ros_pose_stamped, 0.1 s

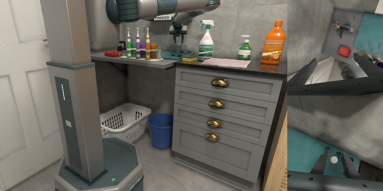R 799 -159 986, 74 27 -62, 35 -94 0, 45. L 497 262 1335, 7 31 -95, 42 -87 -25, 128. Base. Camera -654 -836 1093, 76 55 -35, 58 -81 -1
right_pose: {position: {x: 0.7987, y: -0.1587, z: 0.9863}, orientation: {x: -0.885, y: -0.160, z: -0.430, w: 0.076}}
right_gripper: {position: 0.0455}
left_pose: {position: {x: 0.4973, y: 0.2623, z: 1.3346}, orientation: {x: -0.965, y: -0.208, z: -0.070, w: 0.147}}
left_gripper: {position: 0.1280}
base: {forward: 0.0000, left: 0.0000, turn_left: 0.000}

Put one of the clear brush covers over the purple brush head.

right_pose: {position: {x: 0.7986, y: -0.1583, z: 0.9771}, orientation: {x: -0.885, y: -0.160, z: -0.430, w: 0.076}}
left_pose: {position: {x: 0.4973, y: 0.2622, z: 1.3346}, orientation: {x: -0.965, y: -0.208, z: -0.070, w: 0.146}}
